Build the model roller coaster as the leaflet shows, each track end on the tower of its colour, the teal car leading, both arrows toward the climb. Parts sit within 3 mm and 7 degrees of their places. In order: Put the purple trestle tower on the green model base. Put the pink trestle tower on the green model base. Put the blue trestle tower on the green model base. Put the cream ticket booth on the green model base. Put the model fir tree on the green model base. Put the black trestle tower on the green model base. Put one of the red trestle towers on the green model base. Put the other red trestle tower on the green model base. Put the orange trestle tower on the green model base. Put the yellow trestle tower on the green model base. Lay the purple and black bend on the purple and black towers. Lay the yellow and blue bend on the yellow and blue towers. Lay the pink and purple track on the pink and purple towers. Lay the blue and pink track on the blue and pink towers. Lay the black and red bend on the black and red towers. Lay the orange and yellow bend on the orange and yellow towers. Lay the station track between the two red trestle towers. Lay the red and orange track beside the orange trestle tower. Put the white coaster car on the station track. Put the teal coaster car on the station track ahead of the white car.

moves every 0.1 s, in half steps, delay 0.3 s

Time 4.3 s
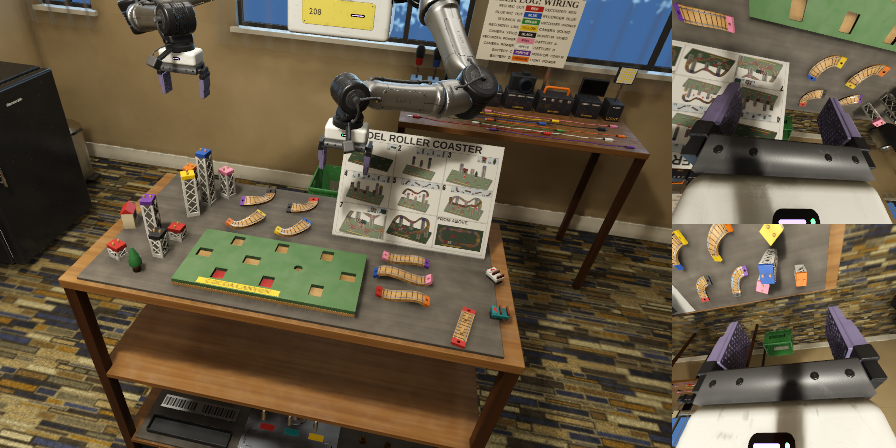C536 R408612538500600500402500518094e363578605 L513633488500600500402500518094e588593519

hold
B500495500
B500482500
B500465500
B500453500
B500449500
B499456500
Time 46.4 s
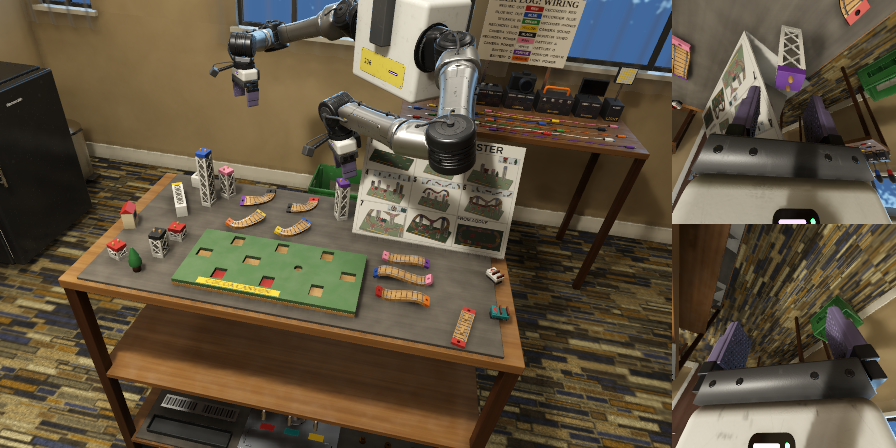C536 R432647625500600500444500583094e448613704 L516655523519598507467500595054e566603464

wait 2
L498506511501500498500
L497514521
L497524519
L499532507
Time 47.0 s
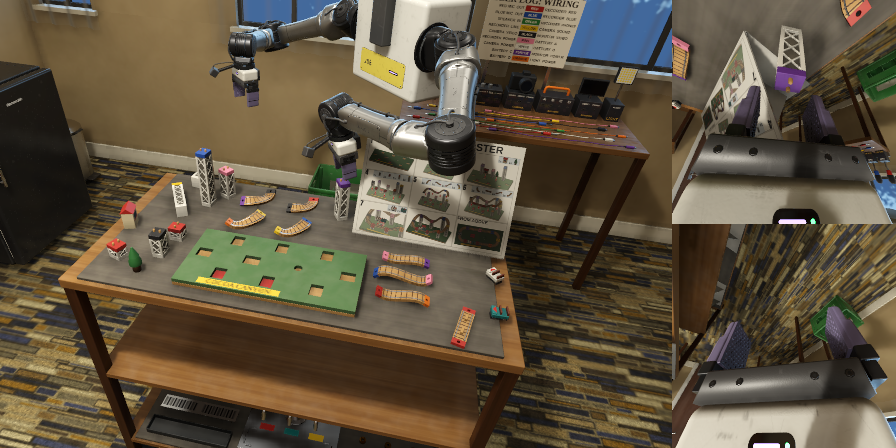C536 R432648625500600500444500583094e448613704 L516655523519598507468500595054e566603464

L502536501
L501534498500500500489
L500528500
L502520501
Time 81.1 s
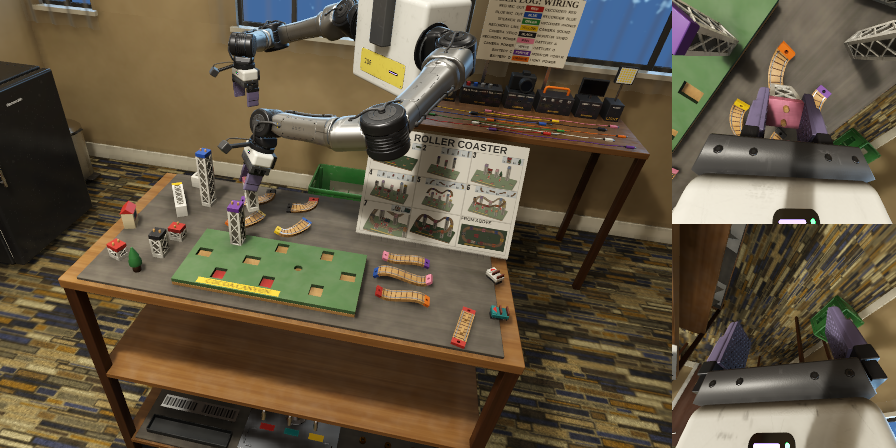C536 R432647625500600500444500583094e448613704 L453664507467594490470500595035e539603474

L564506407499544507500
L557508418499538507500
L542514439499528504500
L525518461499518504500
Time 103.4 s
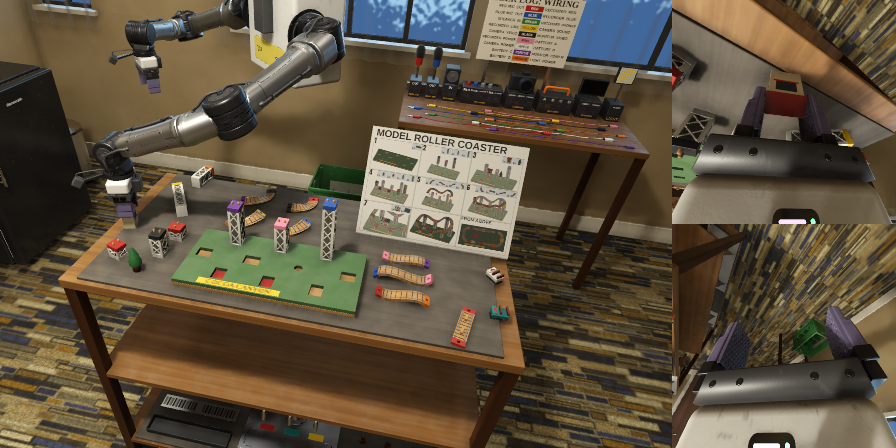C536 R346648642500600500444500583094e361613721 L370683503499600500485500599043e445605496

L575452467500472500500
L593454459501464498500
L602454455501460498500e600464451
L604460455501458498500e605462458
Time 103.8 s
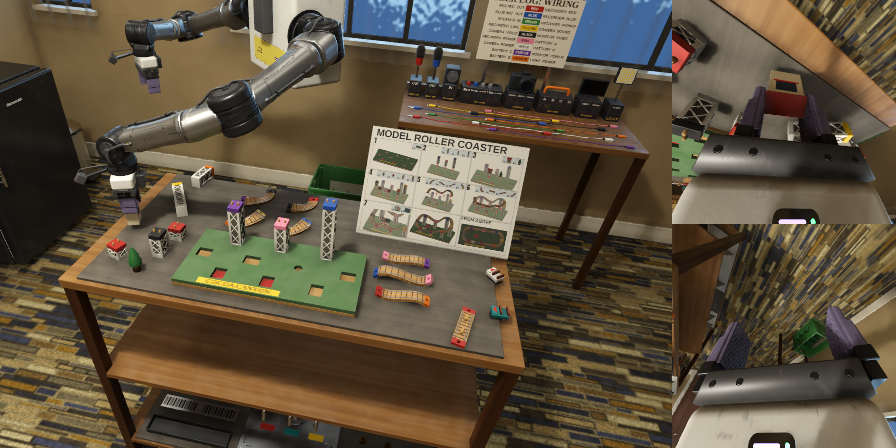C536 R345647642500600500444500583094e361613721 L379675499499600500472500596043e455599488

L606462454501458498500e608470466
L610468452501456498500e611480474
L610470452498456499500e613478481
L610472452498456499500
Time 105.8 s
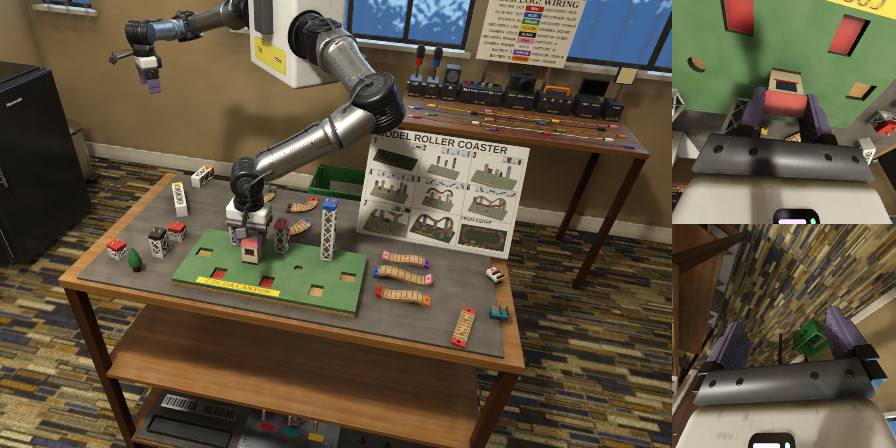C536 R346648642500600500444500583094e361614721 L459676465500600500402500519043e527590482

hold
L499500502500498500500
L497502500501498498500
L497506500
L500510500
L502512501
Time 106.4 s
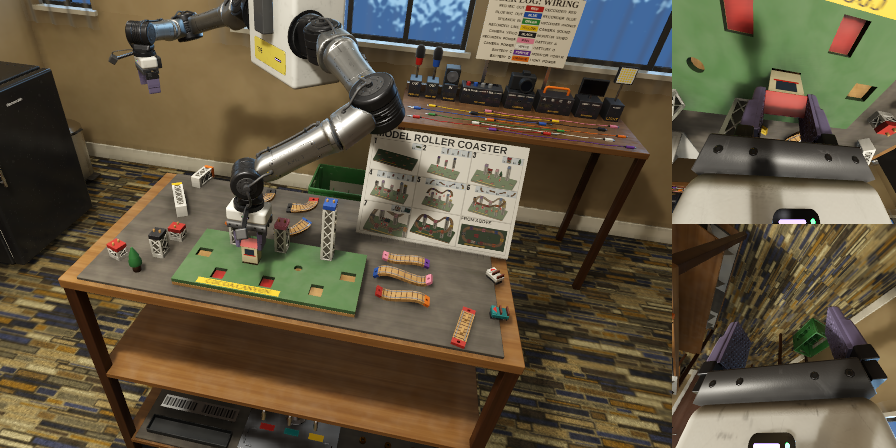C536 R346648642500600500444500583094e361614721 L458676465500600500402500518043e527590482

L502514501
L500512500
L500510500
L500506500
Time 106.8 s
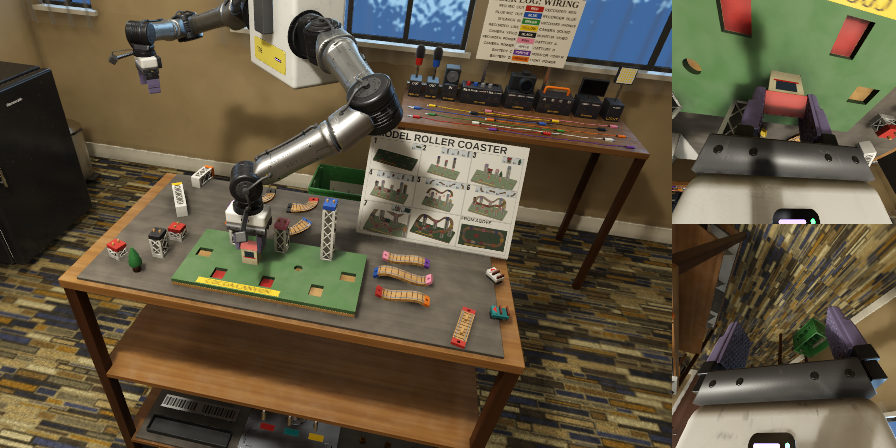C536 R346648642500600500444500583094e361614721 L458679465501600500402501518043e526590481

hold
hold
hold
hold
L500504500500500500511
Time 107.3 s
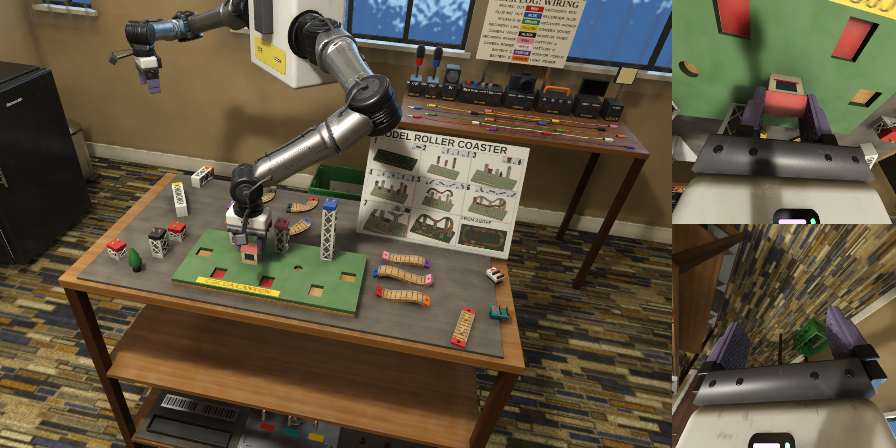C536 R346648642500600500444500583094e361613721 L458680465500600500402500518043e526591481

hold
hold
hold
hold
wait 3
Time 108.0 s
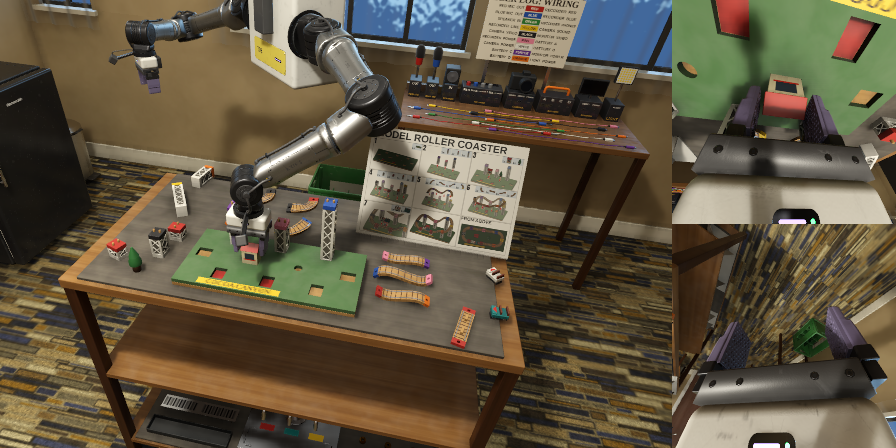C536 R346648642500600500444500583094e361614721 L458680465500600500402500518054e525591481

L500490500
L500476500
L497454500500498500500
L491438498500494500494
L471436497502484501500
L447448494503472505500
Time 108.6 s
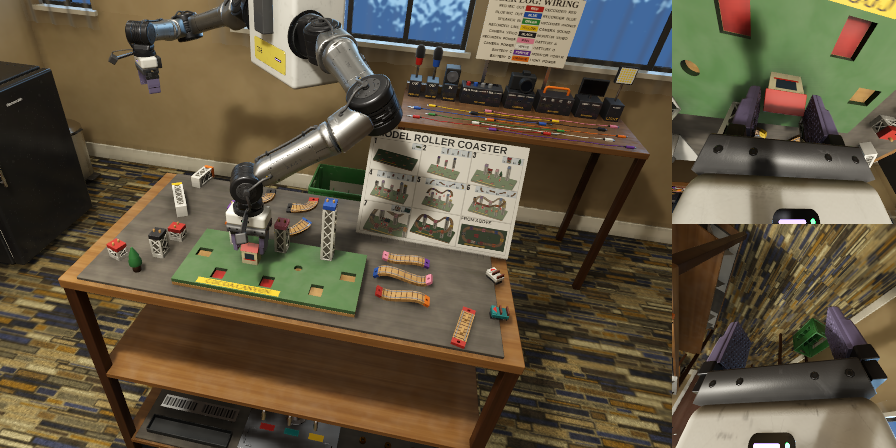C536 R346648642500600500444500583094e361614721 L458675465500600500402500518054e527590482

L417474492505456507500
L397496491508444509500e420504479
L386508489509438511500
L383510486509436511500
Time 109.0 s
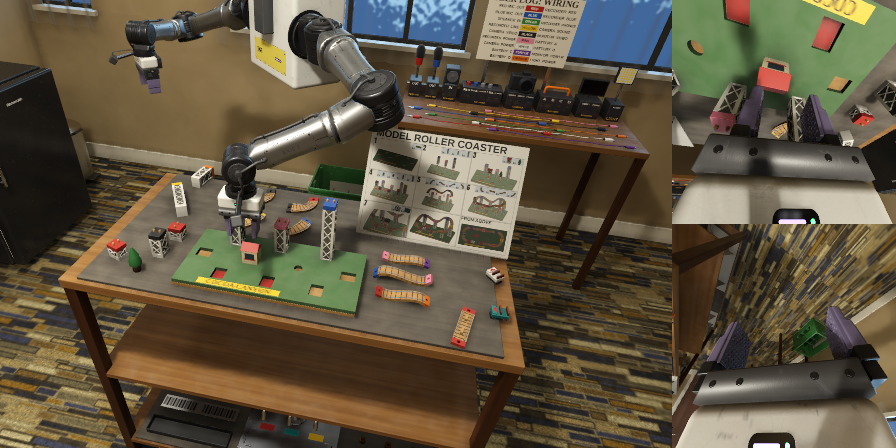C536 R346648642500600500444500583094e361614721 L451665464498600501400498503048e523588480

L381512488511434509500
L381512488512436508500
L381514488512436508500
L384514488515436507500e394520510
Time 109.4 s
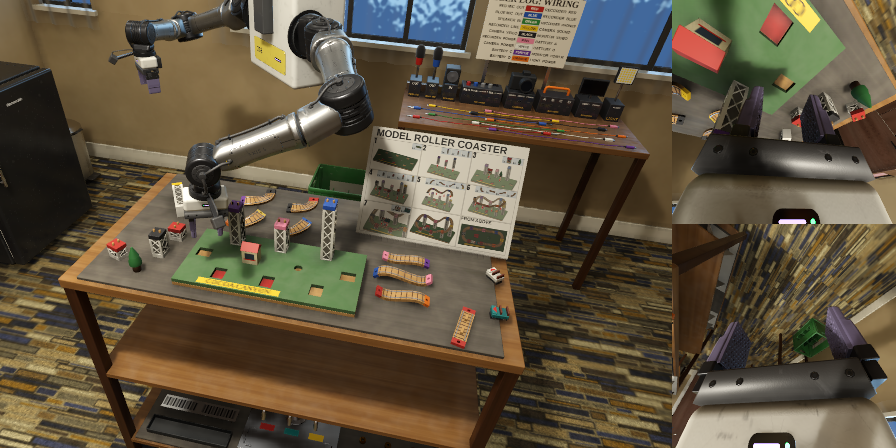C536 R346648642500600500444500583094e361614721 L427667461490599505409493460048e503591477

L391514489515440507500
L403510488513448506500
L428514491510460503500
L454514495507472504500
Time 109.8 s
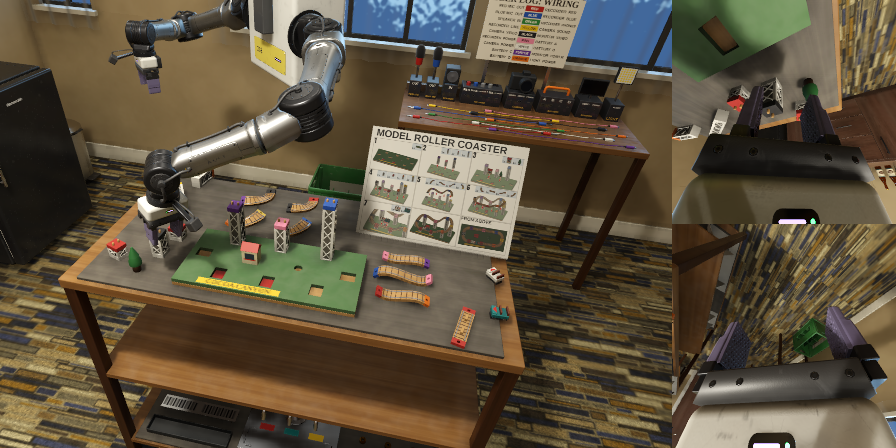C536 R346647642500600500444500583094e361613721 L403669459482598509437496423048e482596479

L477514496503486503500
L491510498
hold
hold
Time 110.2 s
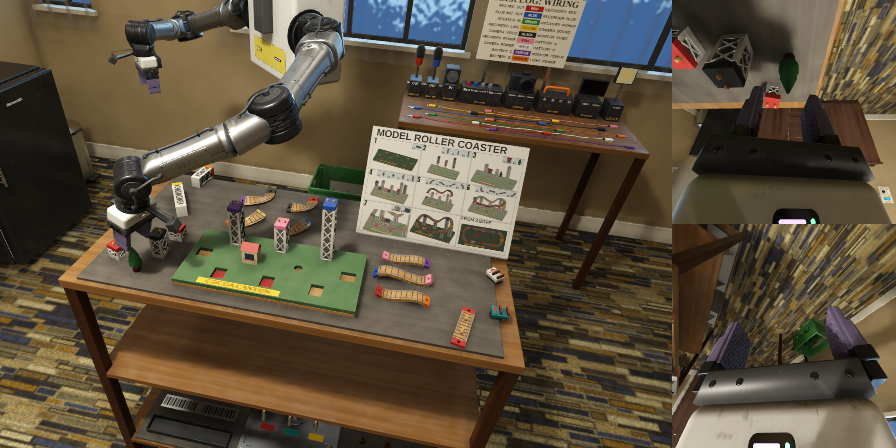C536 R345648642500600500444500583094e361613721 L389672457476597511459500409048e471600482

hold
hold
hold
L500506500
L498516499
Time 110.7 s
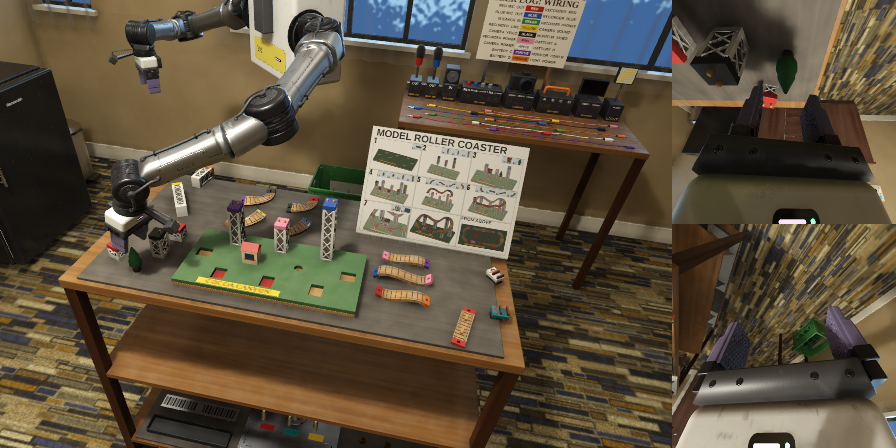C536 R346648642500600500444500583094e361613721 L389673457476597510460500409048e471600482

L500536500
L500552500
L502560501
L499556502499500502489
L500544500
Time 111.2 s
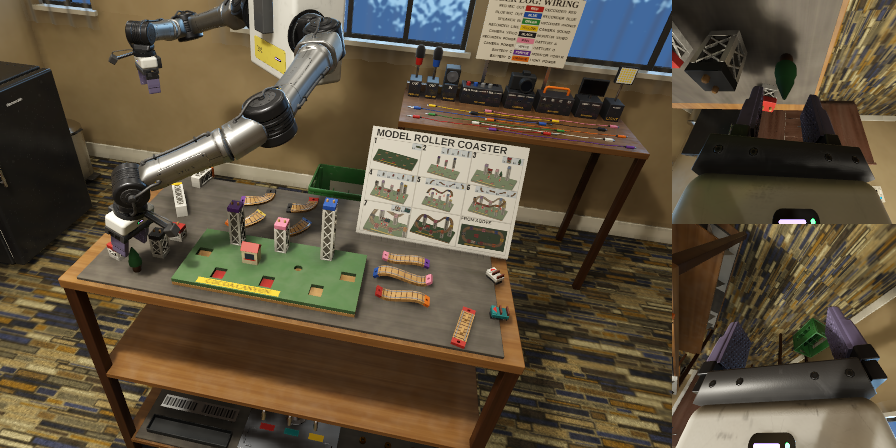C536 R345648642500600500444500583094e361613721 L389678457476597510460500409048e469604484

L500530500500500500500
L501516498
hold
L500500500
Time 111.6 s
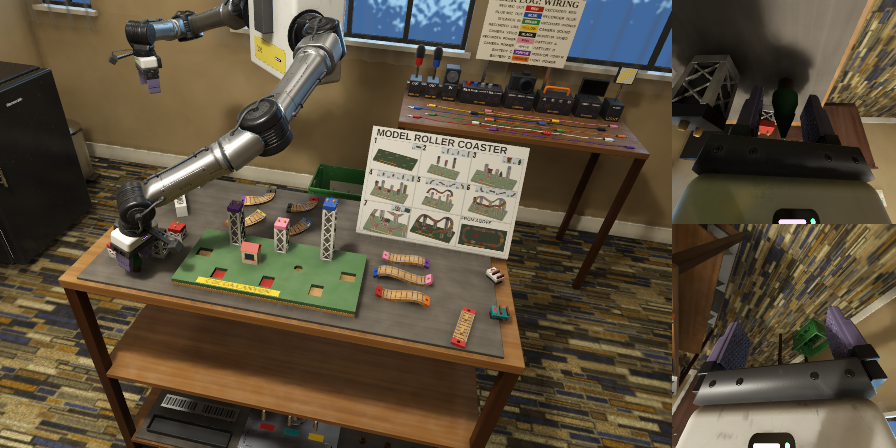C536 R346648642500600500444500583094e361613721 L389688457476596510460500409043e466610487

L499498502500500500463
hold
L500500500
hold
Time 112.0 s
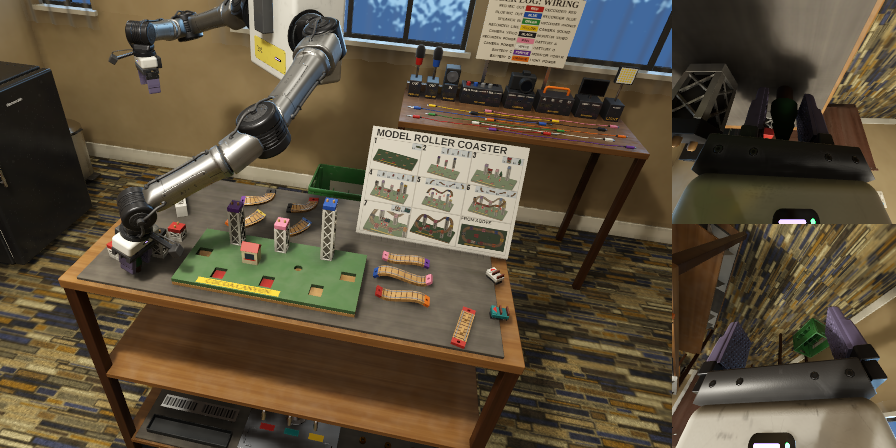C536 R346648642500600500444500583094e361613721 L389690457476597510460500409033e465611487

hold
hold
L503492500500502500500
L511482499500504500500e516480487
L535470499498512499500
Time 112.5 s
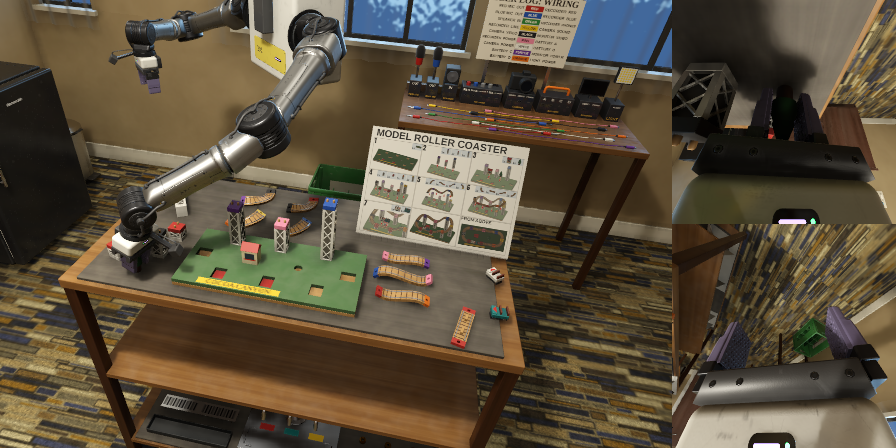C536 R346648642500600500444500583094e361613721 L389689457476597510460500409029e465611487

L561462500497522497500
L592460500497534497500
L614460503497544495500
L628464501497550495500
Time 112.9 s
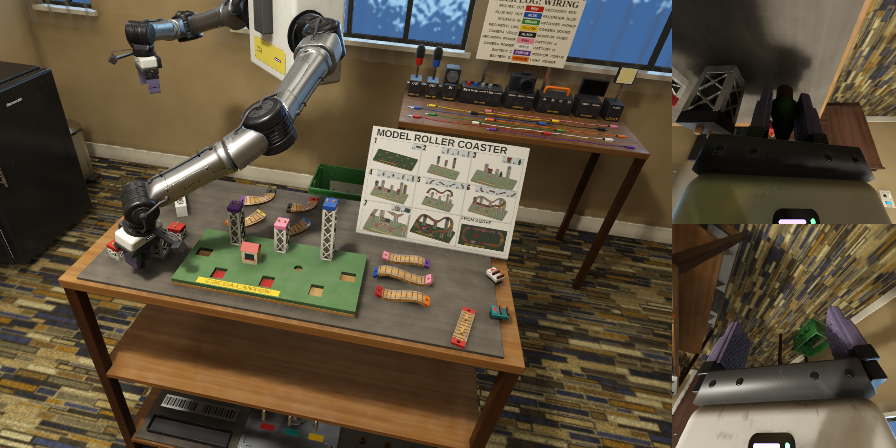C536 R345647642500600500444500583094e361613721 L395684457478597511452499412029e473605483

L629464503498550496500e612462486
L629464503500550497500e609462493
L629464503501552496500
L631466501503552497500
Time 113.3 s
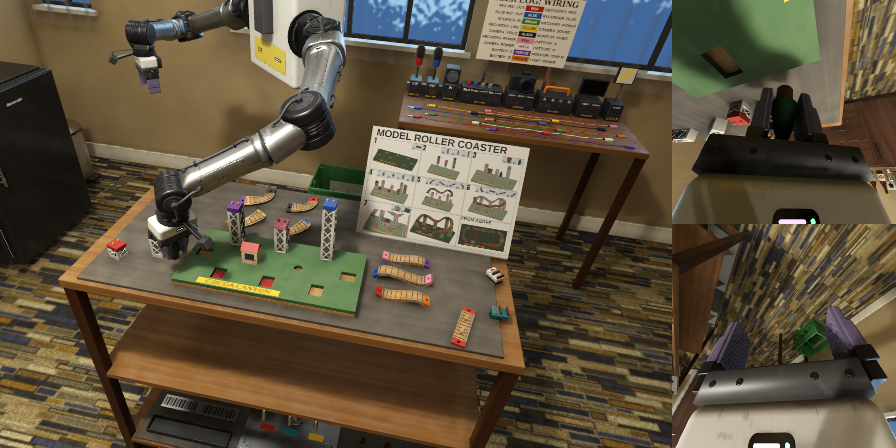C536 R346648642500600500444500583094e361613721 L420676457485598514426498433029e497598478

L631466501503550497500
L629472503504550498500
L629484503504550498500
L624506503504548498500
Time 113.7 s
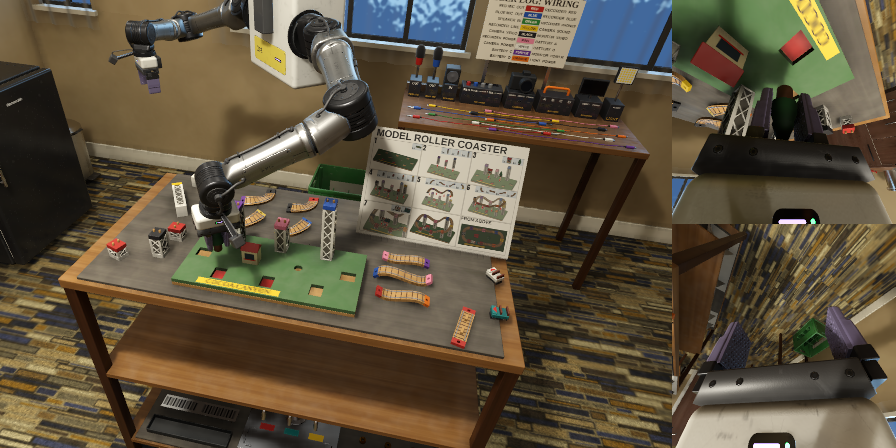C536 R346648642500600500444500583094e361613721 L446669458492598519407500463029e519592480

L618528504506546500500
L607550502506542500500
L594560501504536501500
L568556500503526500500
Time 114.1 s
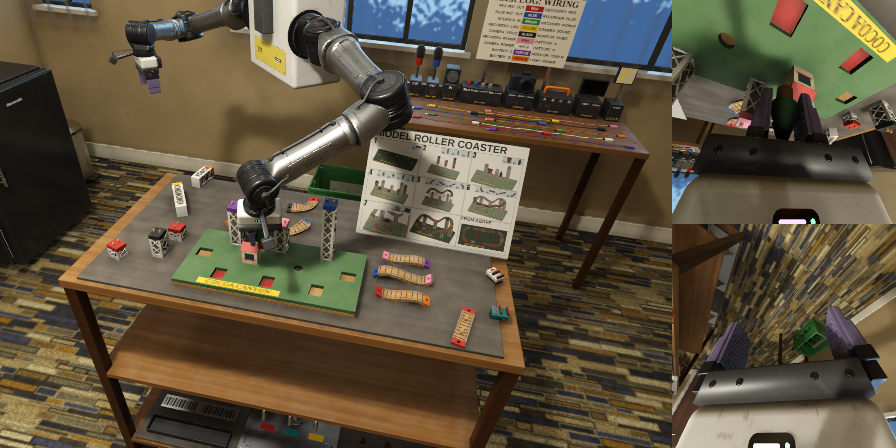C536 R346648642500600500444500583094e361613721 L472670459500597523400501497029e535588485

L545544499503518500500
L521528500
L507516501
hold
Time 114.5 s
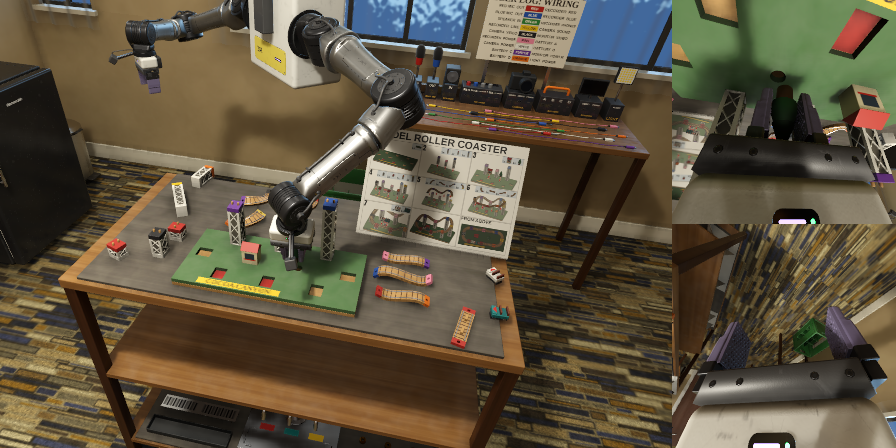C536 R346648642500600500444500583094e361613721 L487681459505597525401500517029e539589487

hold
hold
hold
hold
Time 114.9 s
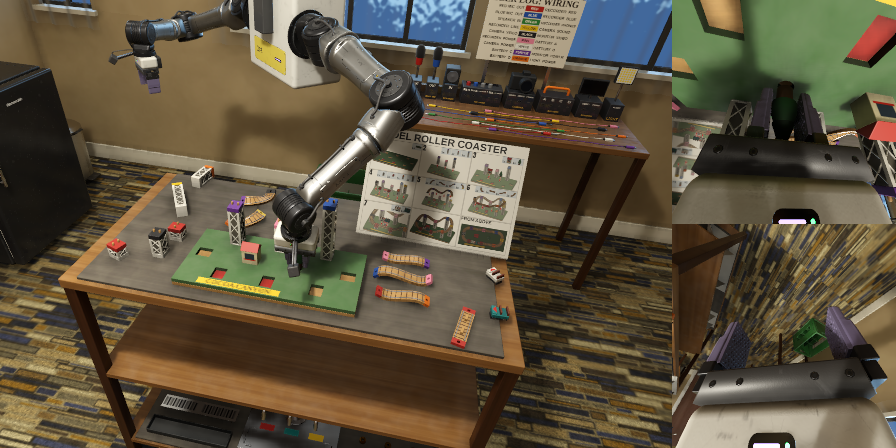C536 R346648642500600500444500583094e361613721 L488683459505597525402500518029e538589486

L498502499
L498502499502500501500
L500506500
L500510500
L500514500
L500514500
L500512500
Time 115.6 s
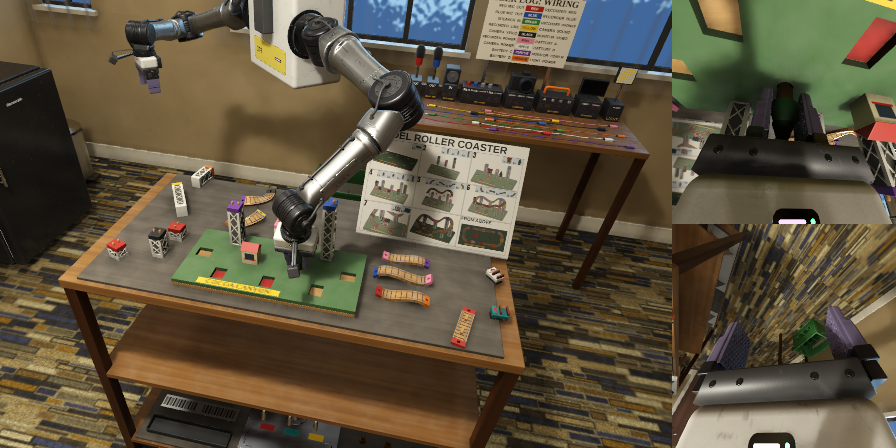C536 R346648642500600500444500583094e361613721 L488684459504596526402500518029e538590486

L500510500
hold
hold
hold
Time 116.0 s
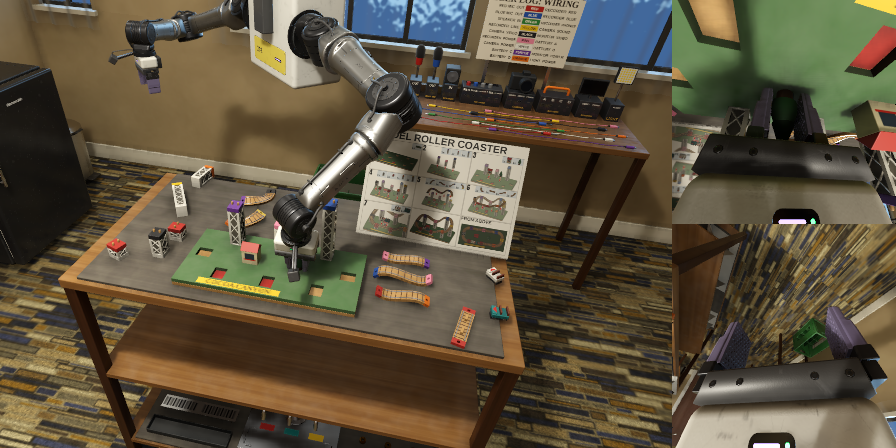C536 R346648642500600500444500583094e361613721 L488686459504596526402500518029e537591486

hold
hold
L500504500500500500511
hold
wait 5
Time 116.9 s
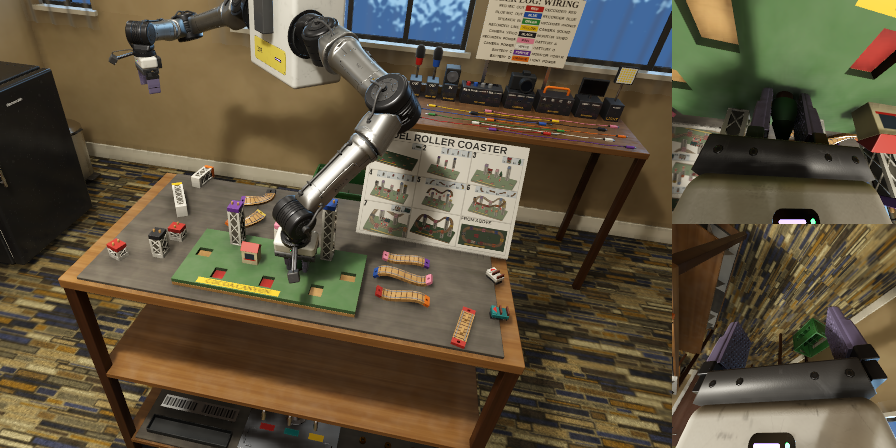C536 R346648642500600500444500583094e361613721 L488687459504596526402500518036e536591486

hold
L500490500
L500476500500500500509
L500448500
L497428500
L486418501497500500500
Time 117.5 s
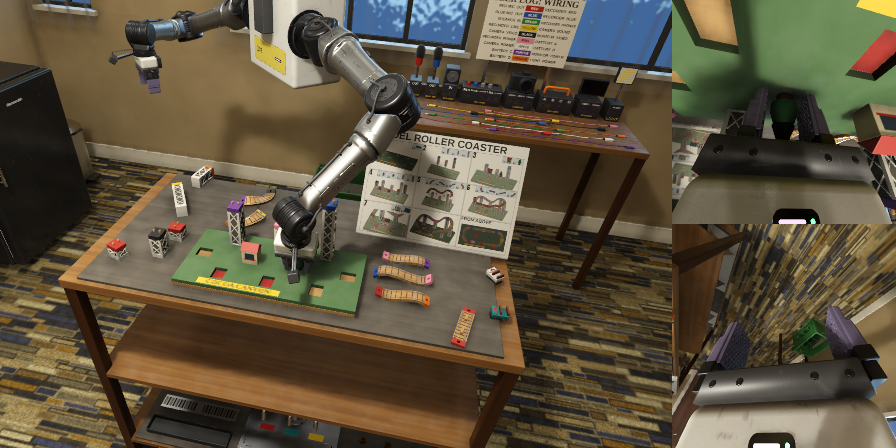C536 R345647642500600500444500583094e361613721 L488686459504596526402500518040e537590486

L469422505
L440446509496500502500
L415472514493500502500
L392494518492502501500e439512469
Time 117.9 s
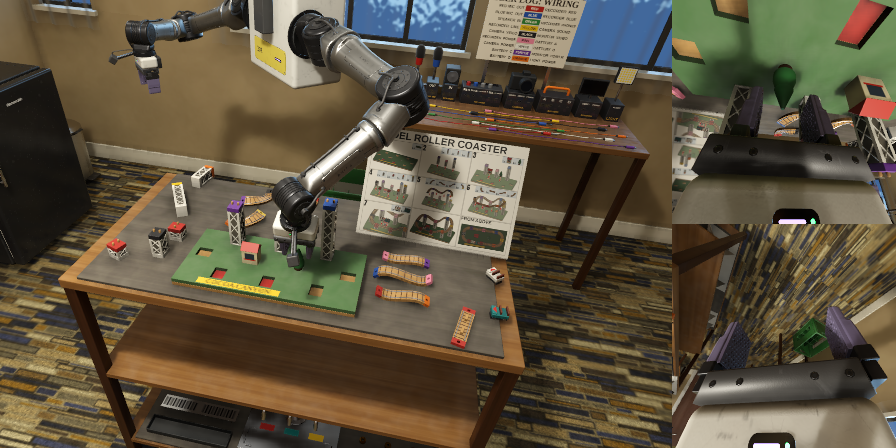C536 R346648642500600500444500583094e361613721 L486671459504597525402500518049e543586488

L384504519492502501500
L379506518490502502500
L382510520490500502500
L382508520490500502500
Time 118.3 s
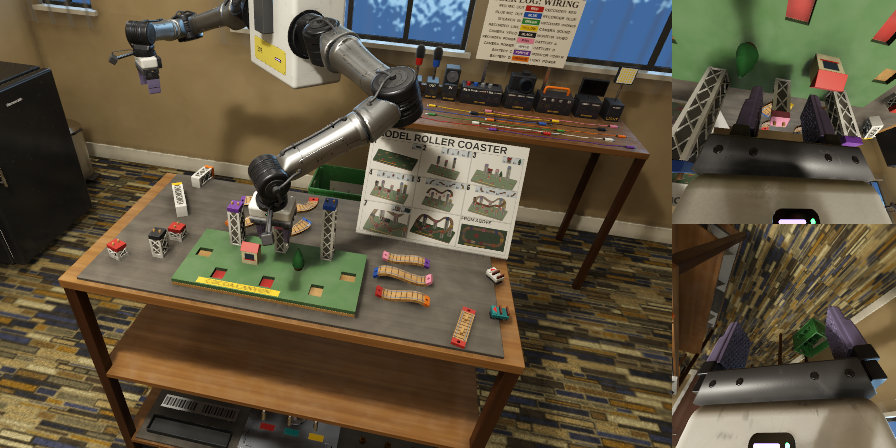C536 R346648642500600500444500583094e361613721 L468666462504598520402500518049e532588483

L382508520490502502500
L381508519489502504500
L381508519489500504500e397512491
L382508520490500502500
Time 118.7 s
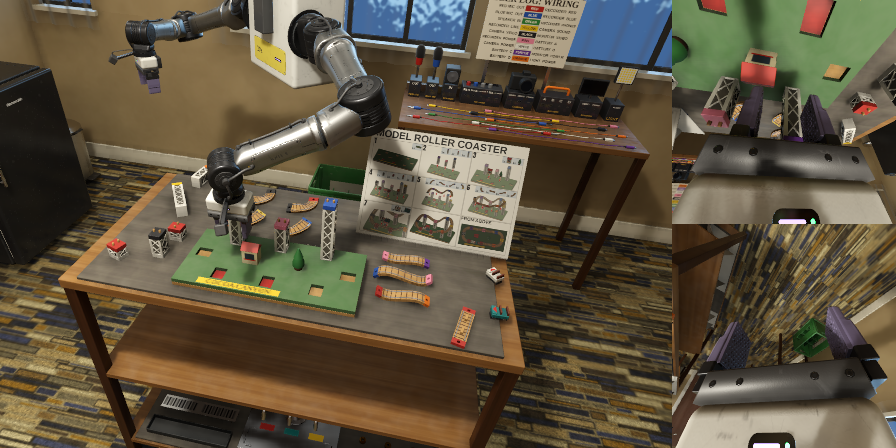C536 R346648642500600500444500583094e361613721 L443668466503599513402500519049e513592478

L381506519490502502500
L391508517490502502500
L405510516490500502500
L430512511493500502500
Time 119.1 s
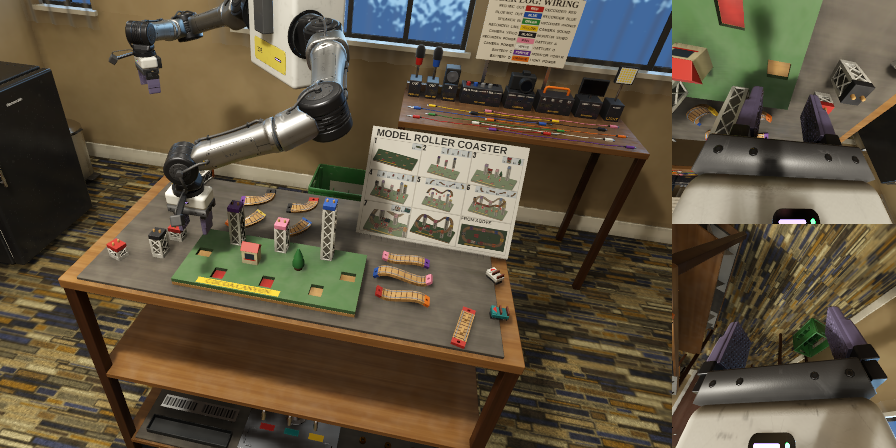C536 R346648642500600500444500583094e361614721 L419669470501600506402500519049e491595478

L454514508
L478512505
L493508502499500502500
L498504499
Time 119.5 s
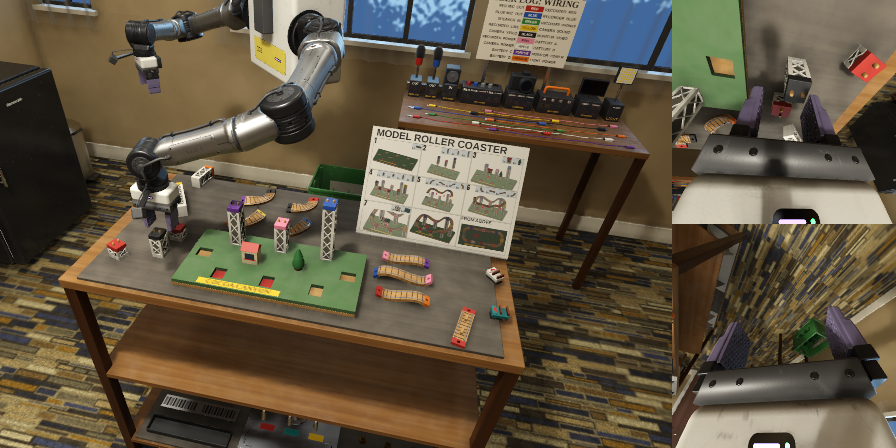C536 R345647642500600500444500583094e361613721 L401671473500600501402500520049e477598480

hold
hold
hold
hold
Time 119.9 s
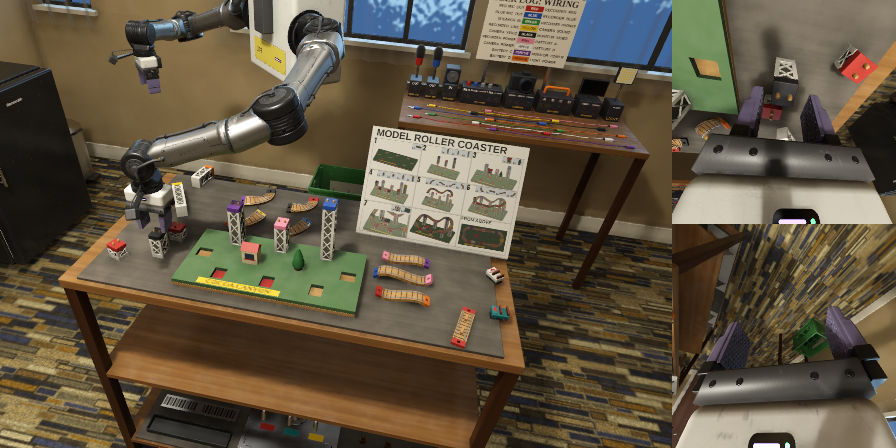C536 R346648642500600500444500583094e361613721 L399673473500600500402500520049e475599481

L500506500
L500516500500498500500
L499528502
L500536503500500500489
L502536501
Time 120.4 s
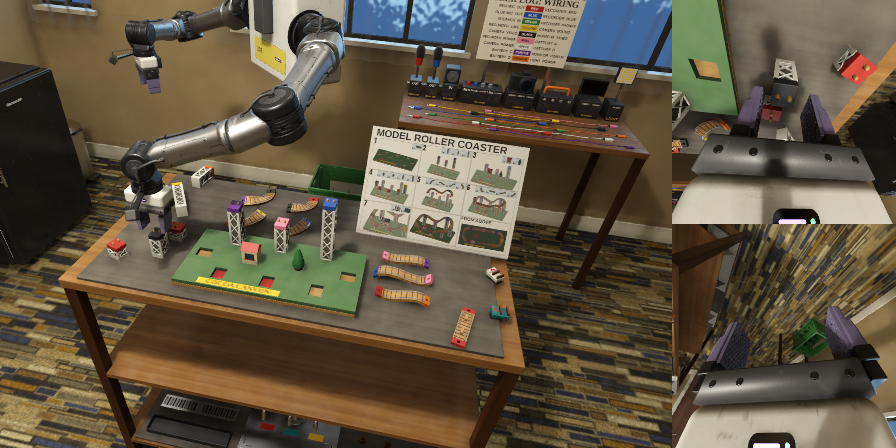C536 R346648642500600500444500583094e361613721 L399674473500600500402500520049e475600481

L500528500e493508505
R500500500 L500516500e490502502
hold
hold
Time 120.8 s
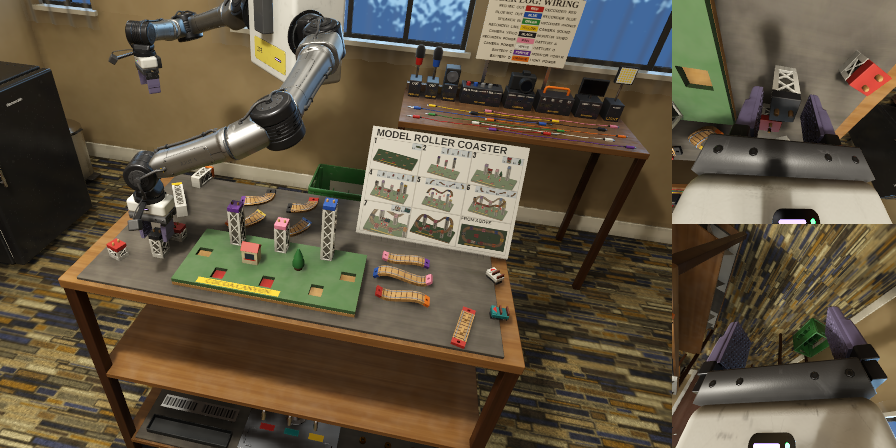C536 R346647642500600500444500583094e361613721 L399681473500600500402500520049e474603482

L500500500500500500463
hold
hold
hold
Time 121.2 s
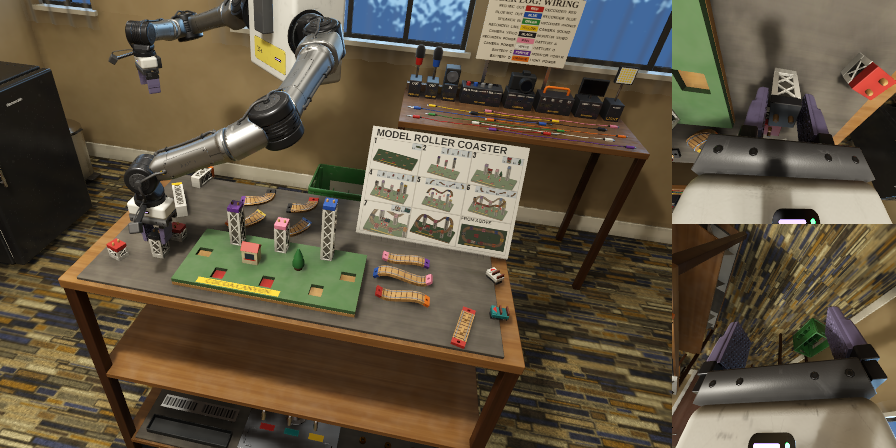C536 R346648642500600500444500583094e361613721 L399682473500600500402500520030e473603482

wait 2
L501494498500502500500
L506486500500506500500
L513476498500520500500
L523470498500536500500
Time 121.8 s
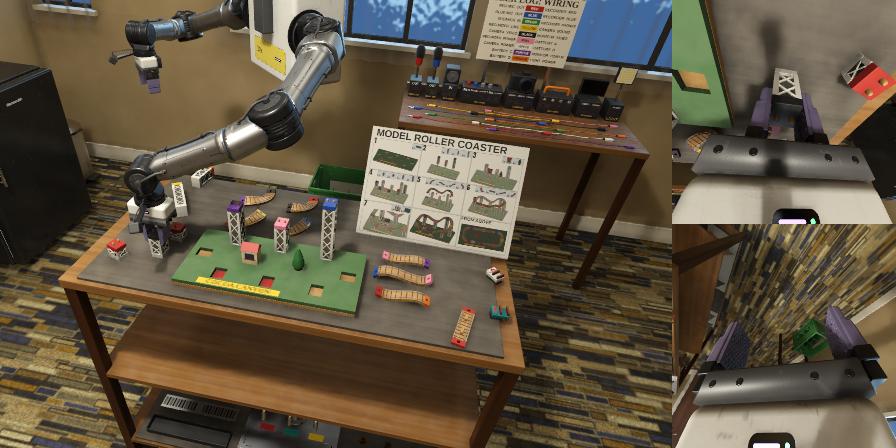C536 R346648642500600500444500583094e361613721 L399682473500600500402500520029e473603482

L535468496500554500500
L544472495500566500500
L548478493500572500500
L549482495501576498500e543480490
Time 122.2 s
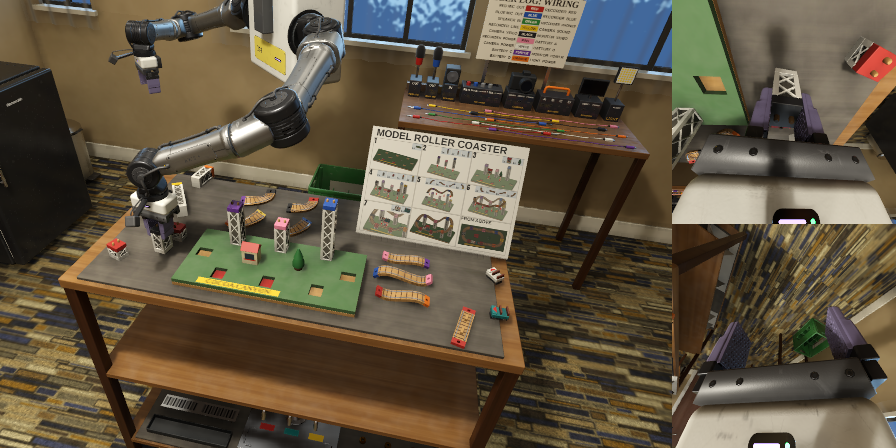C536 R345647642500600500444500583094e361613721 L403676473500600500410500543029e479600480

L551488493501578498500e546482492
L551494493500578500500e545486494
L551498493500578500500e544488495
L548500496500578500500
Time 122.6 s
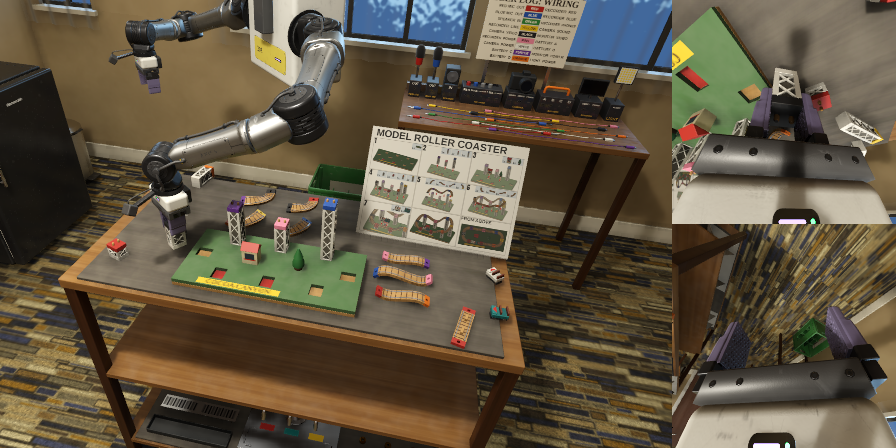C536 R346648642500600500444500583094e361613721 L413672472500600500445500583029e489596478

L544502495500570500500
L539506497500562500500
L530510496500544500500
L517514499500528500500
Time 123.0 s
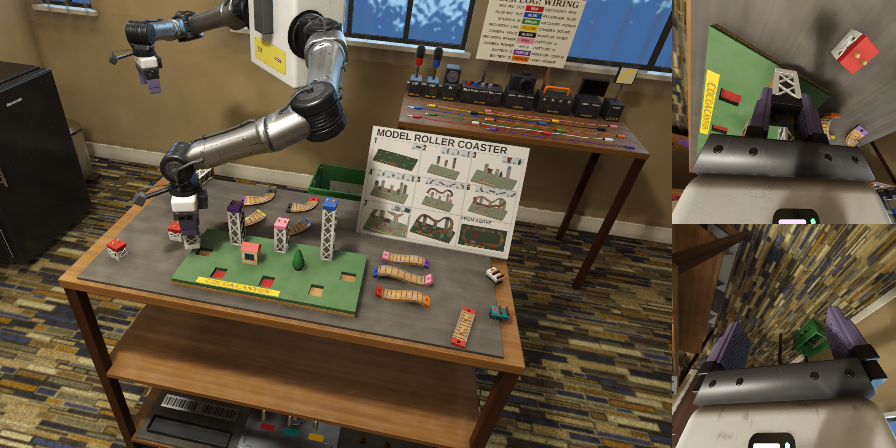C536 R346648642500600500444500583094e361613721 L423672471500600500495500600029e498594477

L507514498
L503510500498504499500
L500506500
hold
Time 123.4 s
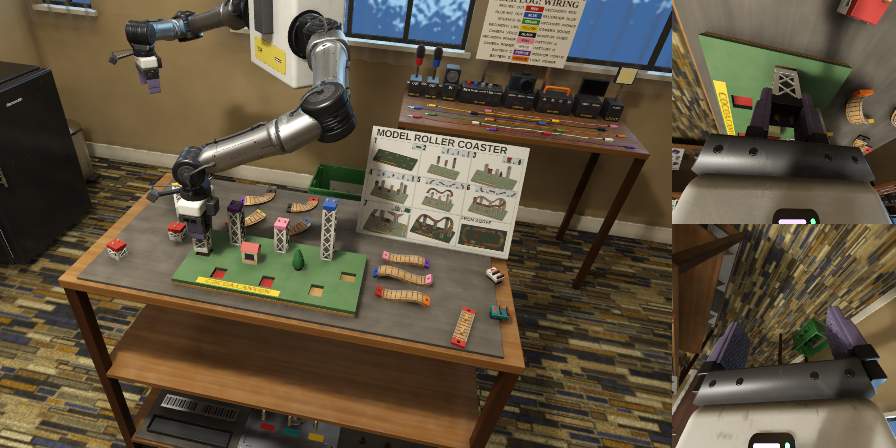C536 R346648642500600500444500583094e361613721 L427675470500600500518500598029e502595477

hold
L500498500
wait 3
L501500498502500501500
L501502498503500500500
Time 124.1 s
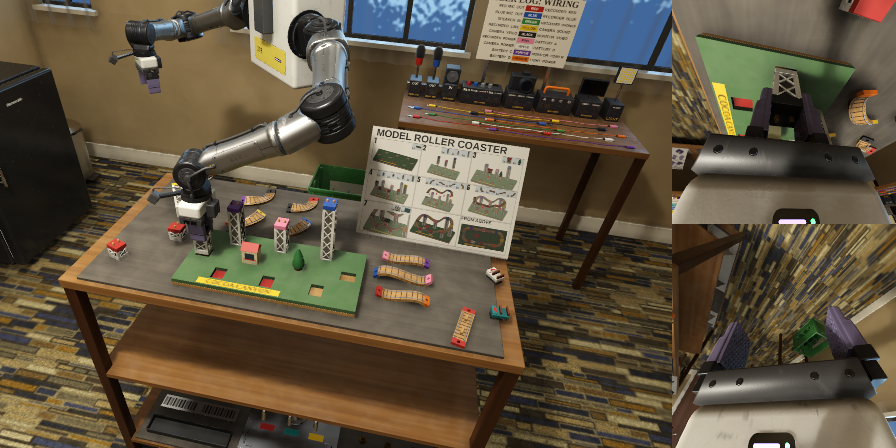C536 R346648642500600500444500583094e361613721 L428675470500600500519500598029e501595477

L501506498
L500510500
L500512500
L500514500
L500512500
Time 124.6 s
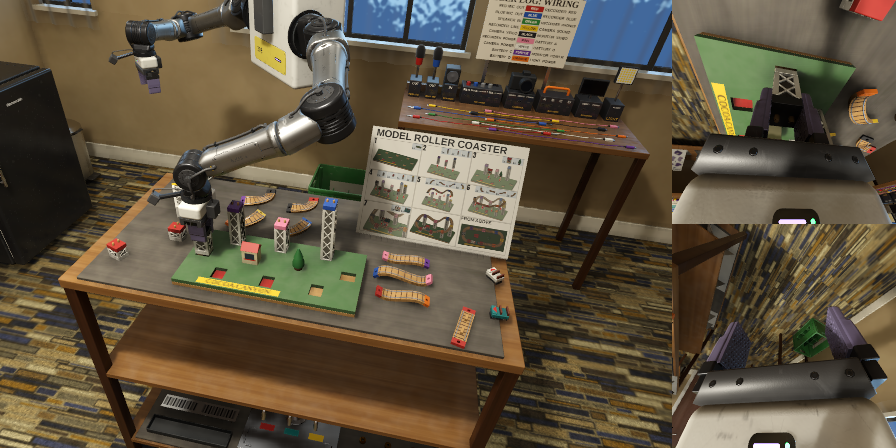C536 R346648642500600500444500583094e361613721 L428676470500600501519499598029e501595478

L500510500
L500506500
hold
hold
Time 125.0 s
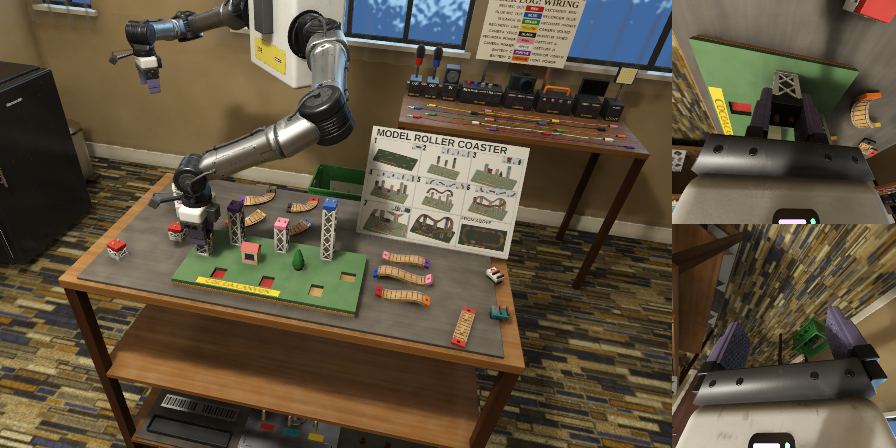C536 R346648642500600500444500583094e361613721 L428679470500600501519499598029e500596478

hold
hold
L500502500500500500511
hold
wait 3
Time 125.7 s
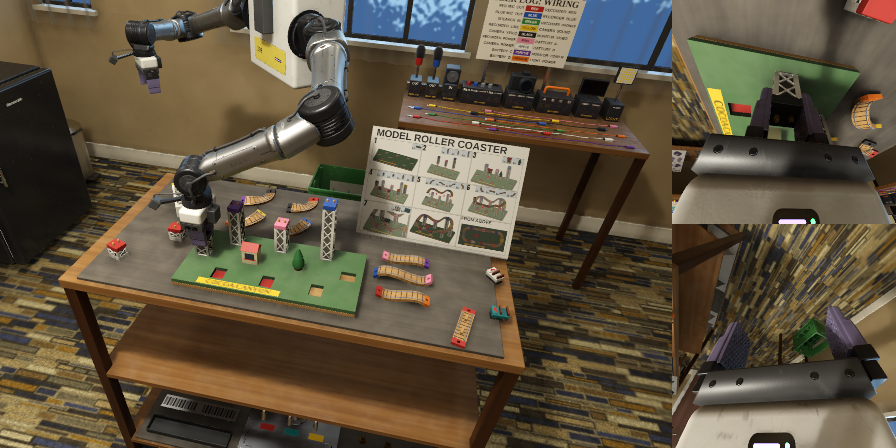C536 R346648642500600500444500583094e361613721 L428679470500600501519499598032e500596478

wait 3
L500490500
L499476502500500500508
L496454505
L489440509e505472497
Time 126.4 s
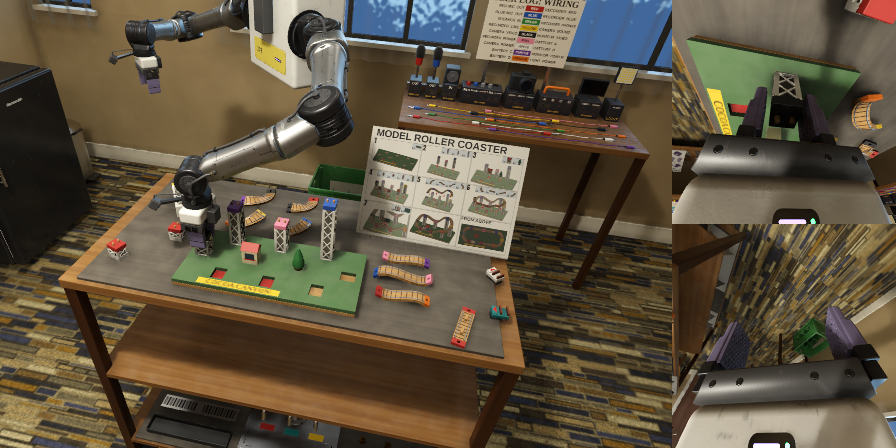C536 R345648642500600500444500583094e361613721 L428679470500600501519499598040e500596478

L475444520500502500500
L459462536500504500500
L442500553500504500500
L434532562500504500500
